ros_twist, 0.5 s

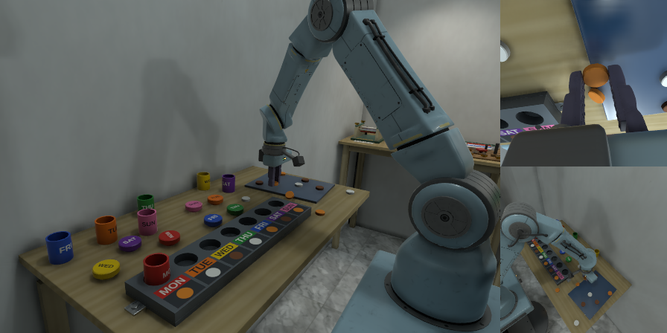R 509 -175 41, 1 0 -100, 1 -100 1, 23. Base. Camera 73 586 343, 54 -79 -28, -82 -57 3

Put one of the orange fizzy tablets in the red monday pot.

twist: {linear: {x: -0.032, y: 0.229, z: 0.029}, angular: {x: 0.00, y: 0.00, z: 0.00}}
gripper: {position: 0.021}
cmd_vel: {linear: {x: 0.000, y: 0.000}, angular: {z: 0.000}}
